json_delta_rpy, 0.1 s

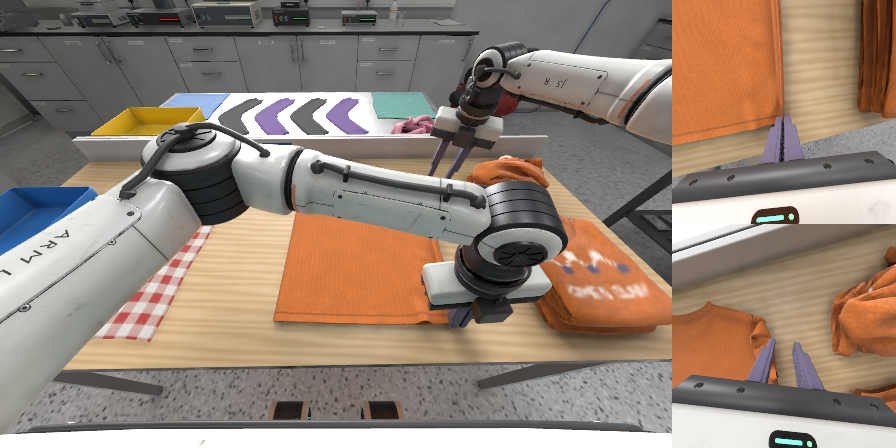R 646 -280 60, 15 0 -99, -37 -93 -6, 32. L 282 -213 23, 0 -21 -98, 1 -98 21, 3. Base. Head 0 49. Camera 148 0 428, 66 0 -75, 0 -100 0

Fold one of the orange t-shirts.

{"right": {"position": {"x": -0.8, "y": -0.2, "z": 4.3}, "rotation": {"roll": 0.0, "pitch": 0.2, "yaw": -0.7}}, "left": {"grip": 0.04}}
